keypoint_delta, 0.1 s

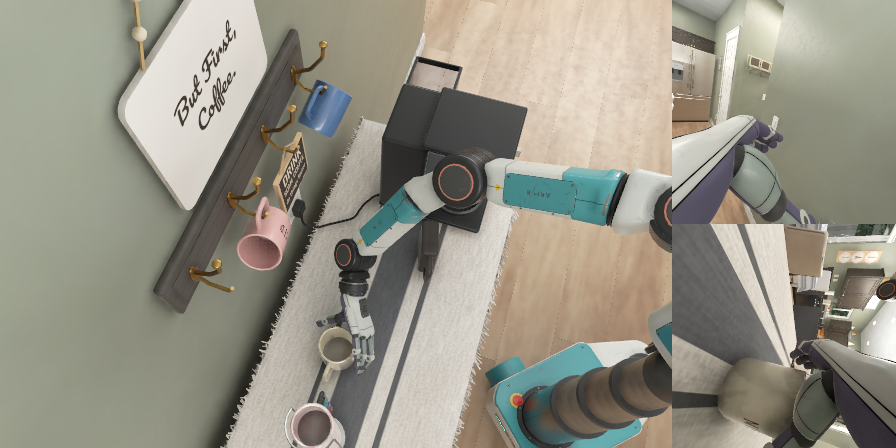R -57 1225 268, -60 60 -52, 66 0 -75, 93, tips 15 -24 116, 21 117 111, 4 118 115, -13 119 111, -29 113 90. L 111 701 -39, -75 53 39, 58 23 78, 93, tips 15 10 122, 21 -103 119, 4 -105 123, -13 -106 119, -28 -101 98. Camera 1292, -5 90 42, 100 5 0

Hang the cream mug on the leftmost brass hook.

R490509492500499502499500501t500501500i500500500m500500500r500500500l500501500 L499500500
